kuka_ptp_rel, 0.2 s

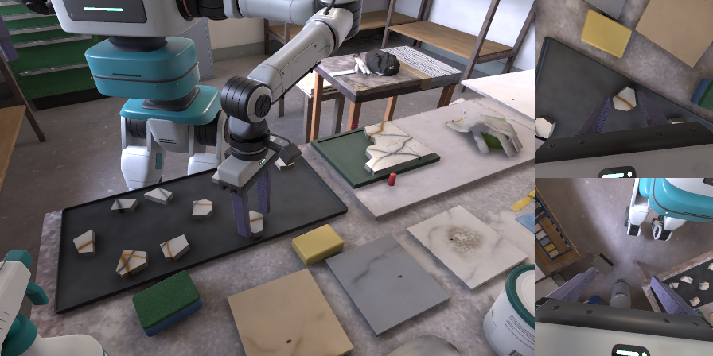R joints 132 50 -98 121 -54 97 -109, 321 -189 291, 0 0 -100, 0 100 0, 128. L joints 88 72 -100 99 -93 78 99, 436 412 29, 1 0 -100, 95 -32 0, 64. Torso joints 308. Camera 870 540 508, -75 -17 -64, -21 98 -2

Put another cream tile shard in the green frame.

L: PTP_REL {A1 -0.15, A2 -0.06, A3 -0.06, A4 -0.08, A5 -0.04, A6 -0.16, A7 -0.01}
L: GRIP(47.5)
